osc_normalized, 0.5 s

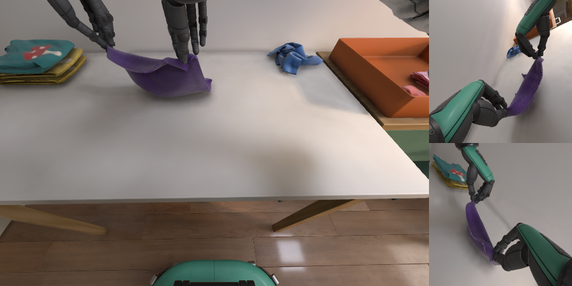R 572 63 950, 18 6 -98, 91 38 19, 2, tips 18 35 125, 21 52 126, 9 52 126, -13 47 122, -28 49 110. L 634 245 949, 12 -15 -98, -63 75 -20, 0, tips 15 -39 124, 22 -54 126, 5 -53 126, -13 -47 122, -28 -49 109. Base. Head 0 32. Camera 245 0 1087, 59 0 -80, 0 -100 0

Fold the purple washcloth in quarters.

[0.011, -0.149, 0.386, 0.054, -0.092, 0.167, 1.00, 0.000, 0.000, 0.000, 0.000, 0.000, 0.000, 0.000, 0.000, 0.000, 0.000, 0.000, 0.000, 0.000, 0.000, 0.000, -0.147, -0.111, 0.382, -0.094, -0.091, 0.234, 1.00, 0.000, 0.000, 0.000, 0.000, 0.000, 0.000, 0.000, 0.000, 0.000, 0.000, 0.000, 0.000, 0.000, 0.000, 0.000, 0.000, 0.000, 0.000, 0.000, 0.000]
